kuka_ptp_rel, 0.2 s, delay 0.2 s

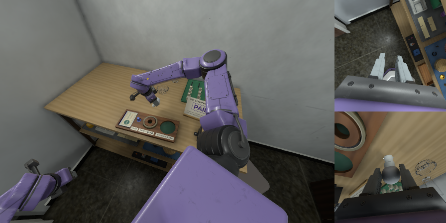R joints 119 59 44 99 52 99 -63, 498 -428 104, -3 -40 -92, 94 -33 11, 45. L joints 101 46 65 122 43 73 51, 484 118 91, 40 -9 -91, -23 -97 0, 28. Torso joints 722. Base. Head -51 50. Camera 99 -60 653, 40 -49 -77, -78 -63 0

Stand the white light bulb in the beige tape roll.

R: PTP_REL {A1 0.93, A2 -7.29, A3 -2.88, A4 6.11, A5 -5.21, A6 2.92, A7 0.94}
R: GRIP(42.0)
